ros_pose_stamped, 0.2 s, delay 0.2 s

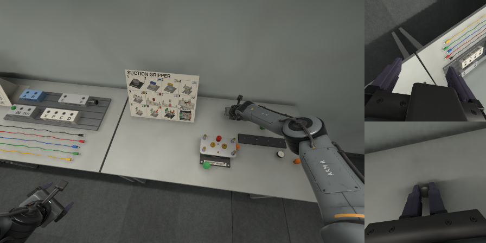R 675 -439 23, 52 -20 -83, -35 -94 0, 19. L 348 423 243, 41 24 -88, 73 49 47, 94. Base. Camera 224 -15 850, 47 -11 -87, -22 -98 0
right_pose: {position: {x: 0.6751, y: -0.4392, z: 0.0225}, orientation: {x: 0.941, y: -0.169, z: 0.288, w: 0.052}}
right_gripper: {position: 0.0185}
left_pose: {position: {x: 0.3477, y: 0.4233, z: 0.2431}, orientation: {x: 0.461, y: 0.853, z: 0.207, w: 0.127}}
left_gripper: {position: 0.0940}
base: {forward: 0.0000, left: 0.0000, turn_left: 0.000}

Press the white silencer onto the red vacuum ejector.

right_pose: {position: {x: 0.6573, y: -0.4303, z: 0.0472}, orientation: {x: 0.942, y: -0.164, z: 0.288, w: 0.052}}
right_gripper: {position: 0.0000}
base: {forward: 0.0000, left: 0.0002, turn_left: 0.000}
